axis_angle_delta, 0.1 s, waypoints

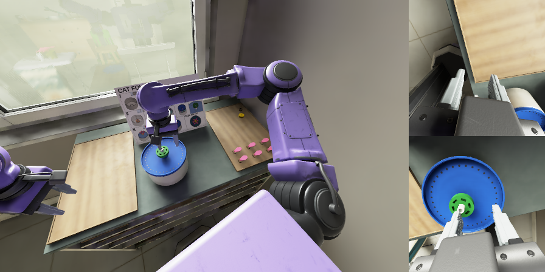R 459 -92 185, 0 1 -100, -31 -95 -1, 54. L 421 241 197, 0 0 -100, 83 -55 0, 44. Base. Head -32 50. Camera 115 -39 612, 54 -35 -77, -54 -84 0

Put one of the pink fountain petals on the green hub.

right position: -3.5 -7.3 -2.0; rotation: 0.06 0.02 -1.00 20.0; gripper: 5.2
left position: 0.0 -0.1 0.0; rotation: 0.37 0.06 0.93 0.5
base: 0.0 0.0 0.0
